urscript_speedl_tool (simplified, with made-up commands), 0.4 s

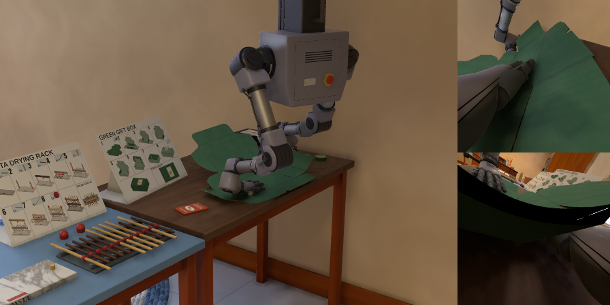R 164 938 2786, -18 94 -30, -88 -30 -38, 28, tips 55 104 74, 30 143 97, 5 150 106, -20 145 97, -44 122 86. L 89 953 2480, 16 93 33, -42 37 -83, 34, tips 56 -104 75, 31 -147 91, 5 -159 95, -20 -148 92, -44 -123 84. Base. Camera 1707, 0 28 96, 100 0 0

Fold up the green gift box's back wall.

right: speedl(in_tool([0.049, -0.026, 0.001, 0.00, 0.00, 0.00]), a=5)
right: rq_move(176)
right: set_thumb([0.003, -0.001, 0.001])
right: set_index([0.000, 0.000, 0.000])
right: set_middle([0.000, 0.000, 0.000])
right: set_ring([0.000, 0.000, 0.000])
right: set_little([0.000, 0.000, 0.000])
left: speedl(in_tool([0.051, 0.009, -0.005, 0.00, 0.00, 0.00]), a=5)
left: rq_move(214)
left: set_thumb([-0.001, -0.001, -0.003])
left: set_index([-0.001, 0.009, 0.007])
left: set_middle([0.000, 0.016, 0.012])
left: set_ring([0.001, 0.001, 0.002])
left: set_little([0.002, 0.001, 0.005])
set_base([0.055, 0.021, 0.007])
